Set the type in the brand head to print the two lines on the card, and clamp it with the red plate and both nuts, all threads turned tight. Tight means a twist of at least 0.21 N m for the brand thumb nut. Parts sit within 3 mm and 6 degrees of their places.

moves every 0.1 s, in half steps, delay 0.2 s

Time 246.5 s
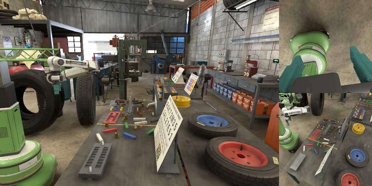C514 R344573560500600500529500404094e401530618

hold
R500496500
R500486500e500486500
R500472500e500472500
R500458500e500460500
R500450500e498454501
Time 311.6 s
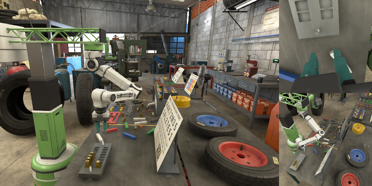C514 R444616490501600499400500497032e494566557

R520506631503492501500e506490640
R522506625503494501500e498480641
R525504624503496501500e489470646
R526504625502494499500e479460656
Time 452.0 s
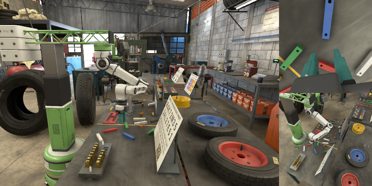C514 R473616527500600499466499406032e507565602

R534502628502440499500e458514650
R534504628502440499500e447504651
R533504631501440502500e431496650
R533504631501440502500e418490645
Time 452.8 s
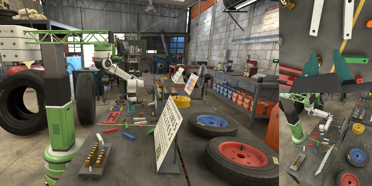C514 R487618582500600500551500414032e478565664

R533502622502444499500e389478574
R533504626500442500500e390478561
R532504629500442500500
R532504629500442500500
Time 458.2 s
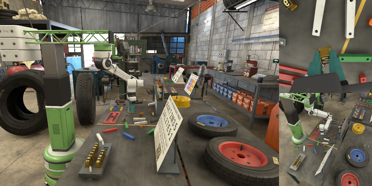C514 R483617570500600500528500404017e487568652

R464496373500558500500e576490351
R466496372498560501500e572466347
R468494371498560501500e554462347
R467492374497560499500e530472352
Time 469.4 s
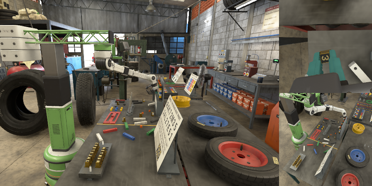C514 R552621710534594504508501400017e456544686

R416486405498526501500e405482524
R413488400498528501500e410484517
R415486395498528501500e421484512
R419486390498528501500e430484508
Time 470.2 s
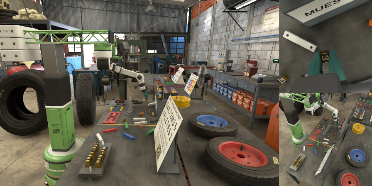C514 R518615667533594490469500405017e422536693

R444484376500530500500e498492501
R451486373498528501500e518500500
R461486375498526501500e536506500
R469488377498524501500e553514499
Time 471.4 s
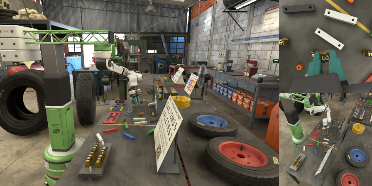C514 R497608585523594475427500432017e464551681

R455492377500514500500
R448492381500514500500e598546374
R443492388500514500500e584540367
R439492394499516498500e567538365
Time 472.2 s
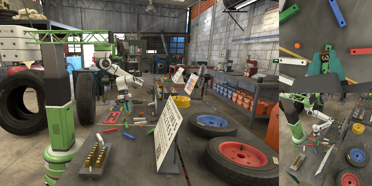C514 R475606535517594470413500450017e500570625

R441506380498524501500e504508358
R446508377498526501500e497498368
R454510375497528499500e490492376
R462512372497528499500e486488385
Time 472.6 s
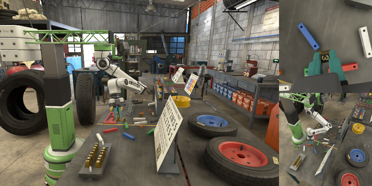C514 R462607510511594468406500466017e502572594

R471512369497528499500e482480391
R478510368498530501500e478476397
R486510376498528501500e475474408
R490512385497526499500e471476418
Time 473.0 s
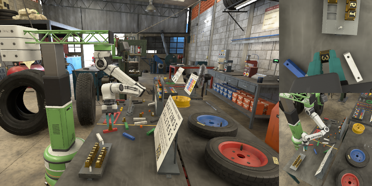C514 R454610482504594467401500487017e498568569

R494520402497522499500e472484434
R500532422497516499500e474494452
R502544454497510499500
R504550480
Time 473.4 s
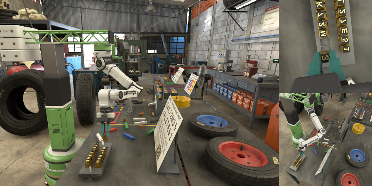C514 R452615461499594467400500503017e491565554

R505542496
R506528499
R505514502
hold
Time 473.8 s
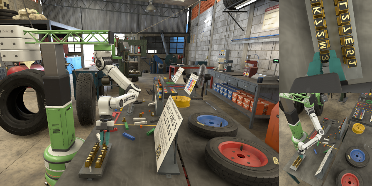C514 R452624458499594466400501505017e489569554

R500498500
hold
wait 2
R501500502501500502500
R501502502
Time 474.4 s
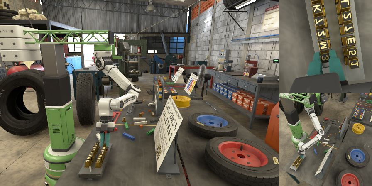C514 R453625459499594466400501505017e489569554

R500508500
R500514500
R500510500
hold
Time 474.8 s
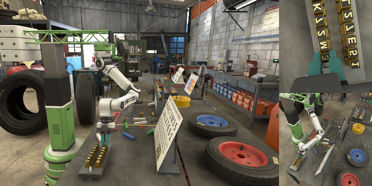C514 R453627459498594466400500505017e488570554

R500500500
hold
R500500500500500500510
R500500500500500500509
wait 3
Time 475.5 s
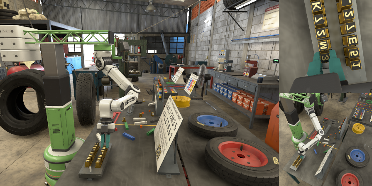C514 R453627459498594466400500505025e488570554

hold
R500498500
R500488500
R501474502500500500514
R503460512502500499500
R508454525504500500500e522476509
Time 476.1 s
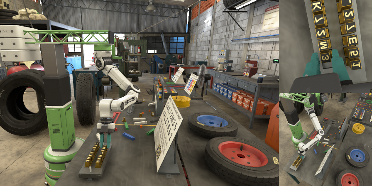C514 R453625459498594466400500505026e489569554

R518464556511502499500e531480527
R530482588517502498500e537492549
R539498612521502498500e540500567
R545506627526504498500e538502577
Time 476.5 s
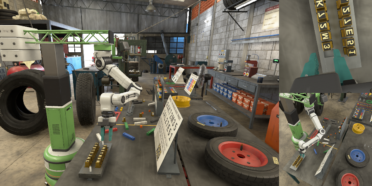C514 R456617467499596471400500505040e495566560

R545510632526504498500e536500583
R545512632526504498500
R543510628526504498500
R543508624526502498500
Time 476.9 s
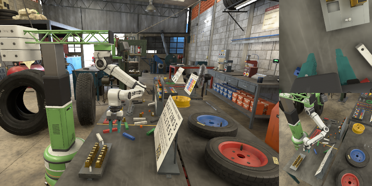C514 R465619494499599487400500508040e503566578

R544508626526504498500e523486582
R545510632526504498500e521480588
R547510633528504498500e528456584
R547508633528504498500e526446581
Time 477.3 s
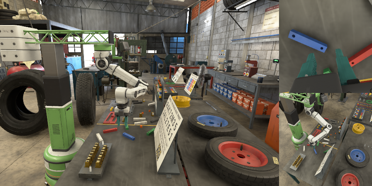C514 R474620521501600505401500511040e507564597

R548508635527502496500e516452583
R546508634527502496500e515446580
R545506627526504498500e514434569
R545506623526504498500e507444568
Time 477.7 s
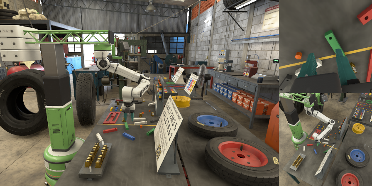C514 R484622550504597524401501513040e511553614

R544506626525504497500e497456571
R546506629525504497500e491458573
R546504631525502497500e488456571
R546506631524502495500e485456565
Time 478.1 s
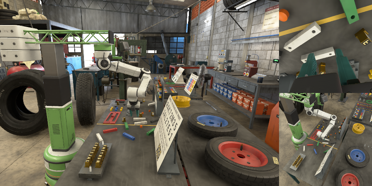C514 R493624573506592538401500515040e512544626

R546506631526504494500
R546508625525504497500
R539514606521502497500
R530520583516502497500e481502534
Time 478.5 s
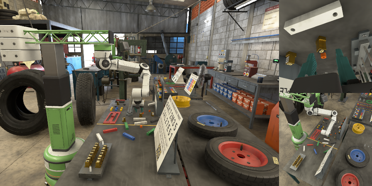C514 R504625605510582556402500518040e508534643

R519520553512502497500
R509518527
R504510509
R501504502
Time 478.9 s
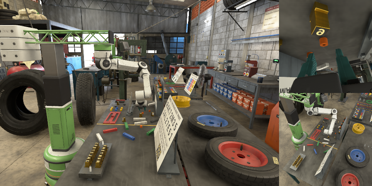C514 R510629620513576564402500519040e505534648

hold
hold
hold
R498514501
R497528504500500500494
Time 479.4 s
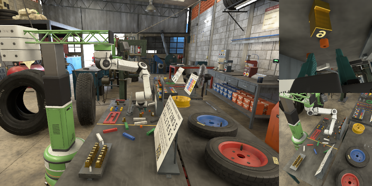C514 R510631621513575564402500519040e505535648

R499530503
R500524500
R500516500
R500508500
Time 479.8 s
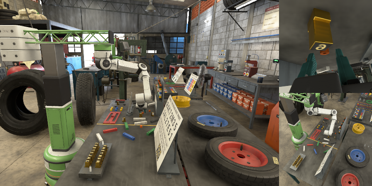C514 R510636621513575564402500519039e504539647

hold
hold
R500500500500500500466
hold
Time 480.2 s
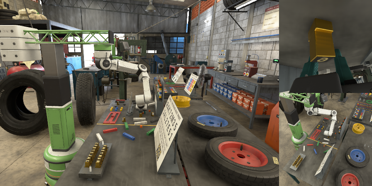C514 R510638621513575564402500519034e504540647

hold
hold
hold
hold
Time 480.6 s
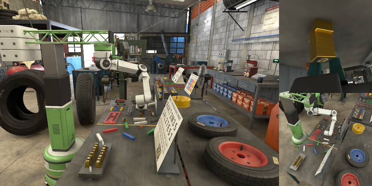C514 R510638621513575564402500519017e504540647

R498496501498500501500
R498492501492500502500
R501492502484500503500
R501492502478500504500
R501494502470500506500
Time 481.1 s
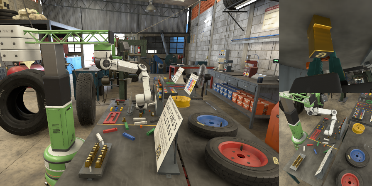C514 R510637622512579560402500519017e502537651

R499496503466500508500
R499498503463500507500
R500498500465500506500e436494569
R501498502465500506500e426508567
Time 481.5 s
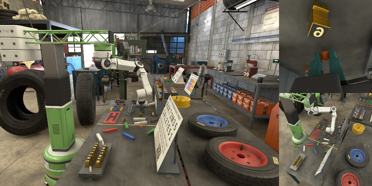C514 R509636622507592539402500519017e493532664

R499498503468500507500
R501498502468500507500
R501500502465500506500
R499502503463500507500
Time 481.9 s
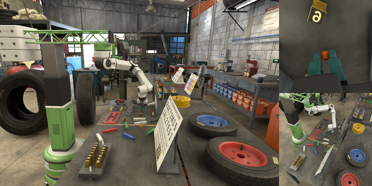C514 R510635622502599516402499519017e479533676

R498502501463500507500
R500502500465500506500
R501502502467500505500
R500502500468500507500
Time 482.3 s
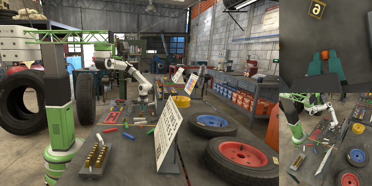C514 R510636622498599490402500519017e466536684

R500504500466500508500
R500504500465500506500
R498504501467500505500
R500506500473500504500
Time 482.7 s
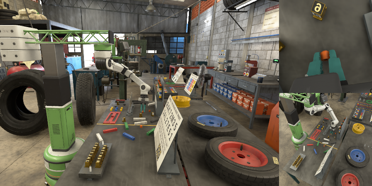C514 R510637623493593465402499519017e454545686

R500506500481500503500
R500506500490500503500
R498506501496500502513
hold
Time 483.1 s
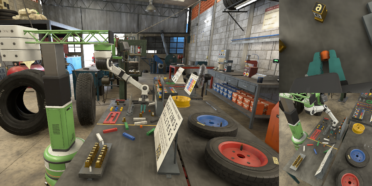C514 R510638623490587452402500519017e449552686

hold
hold
hold
hold
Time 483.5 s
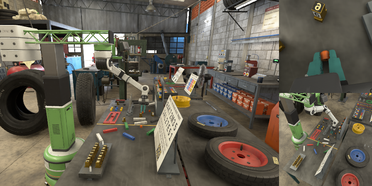C514 R510638623490587451402500519025e449553685

R500498500500500500506
R500496500504500498500
R500494500508500498500e512478505
R500492500516500497500
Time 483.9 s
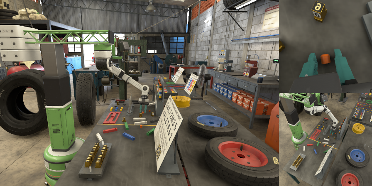C514 R510638623491587452402500519036e449552686

R501492502524500495500
R501492502530500494500
R499494503535500494500
R498496501537500493500
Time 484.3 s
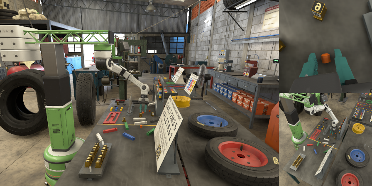C514 R510637623494594467402500519036e455543687

R500496500537500493500e558464483
R500496500535500494500e548484481
R500496500535500494500
R500496500535500494500
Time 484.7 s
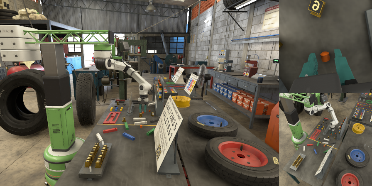C514 R510636623499600493402500519036e466536684

R502496499537500493500
R500496500537500493500
R500494500534500492500
R500494500534500492500
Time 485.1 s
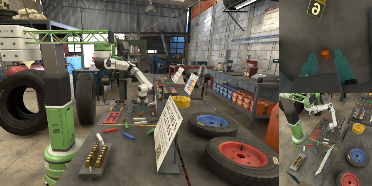C514 R510635623504598520402500519036e480534676

R500496500537500493500
R499498498538500495500
R500496500537500493500
R500494500532500493500
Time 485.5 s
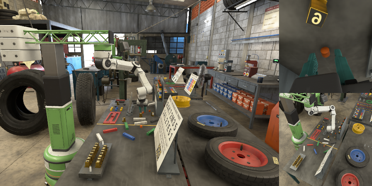C514 R510634623509589544402500519036e492535665

R499496498529500495500
R497498499522500496500
R499498498516500497500
R500498500
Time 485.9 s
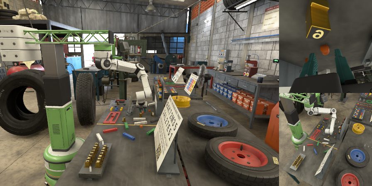C514 R510634623513578562402500520036e500539654

hold
hold
R501508506
R502514513500500500496
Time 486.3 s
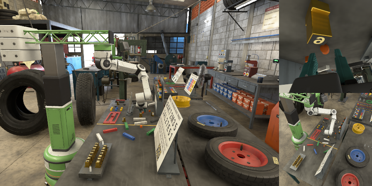C514 R510634623513575564402500519036e501540652

R500516509
R501514502
R500510500
R500504500
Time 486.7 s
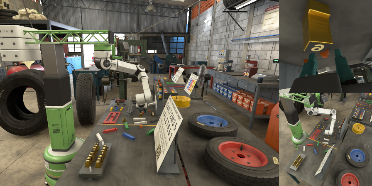C514 R510637625513575565402500519036e500542653

R500502500
R500500500500500500468
hold
hold
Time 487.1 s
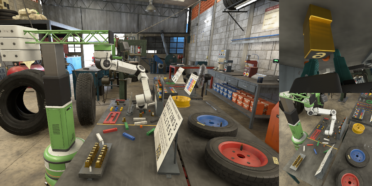C514 R510638625513575565402500519023e500542653

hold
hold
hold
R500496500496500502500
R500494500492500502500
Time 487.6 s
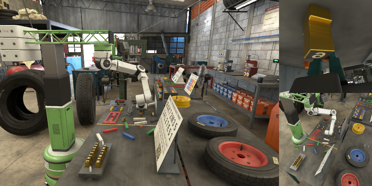C514 R510637625513575565402500519017e500542653

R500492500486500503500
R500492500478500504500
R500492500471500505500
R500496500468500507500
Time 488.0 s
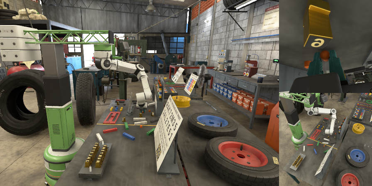C514 R510636625511582556402500519017e497539658

R500496500466500508500
R498498501465500506500
R500498500465500506500
R500498500468500507500
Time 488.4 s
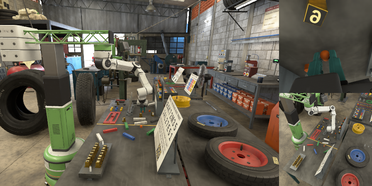C514 R510635625507592538402500519017e489535668

R500498500468500507500e435508545
R498500501465500506500e424524544
R498502501465500506500
R501500502465500506500
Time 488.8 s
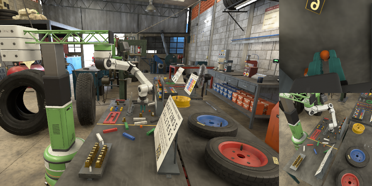C514 R510635625502599511402499519017e472536680

R500502500468500507500
R500502500468500507500
R500504500468500507500
R498504501467500505500
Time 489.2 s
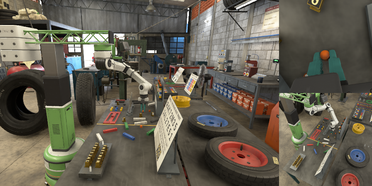C514 R510636625497599486402499520017e460540685

R500506500467500505500
R501506502468500507500
R500506500473500504500
R500506500483500502500
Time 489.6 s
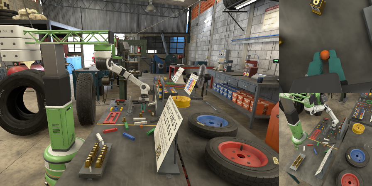C514 R511637625492592463402500520017e450549686

R500508500492500502500
R500506500496500502515
hold
hold
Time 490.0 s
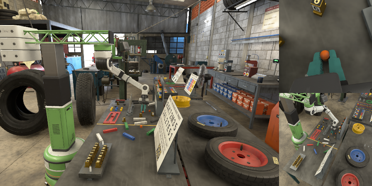C514 R511638625491589455402500520017e448554685

hold
hold
hold
hold
